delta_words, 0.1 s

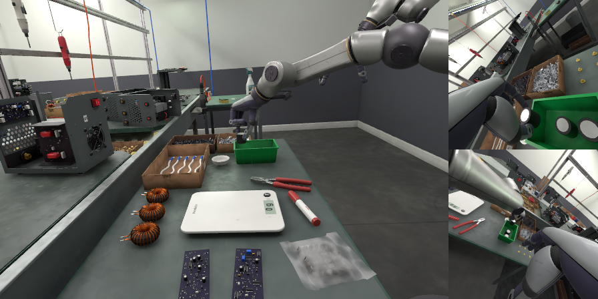R 390 74 864, 0 100 0, -97 0 25, 106, tips 16 -12 136, 28 115 137, 5 116 138, -18 116 134. L 45 235 857, -25 97 -1, 59 15 -80, 8, tips 16 -30 137, 25 -75 138, 6 -32 88, -11 -28 78. Camera 339, -2 32 95, 100 6 0

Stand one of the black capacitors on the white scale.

R right 0 L left 4 up 18 near 38 tipaway 0 close 8t501491498i499509498m500501495r500501495
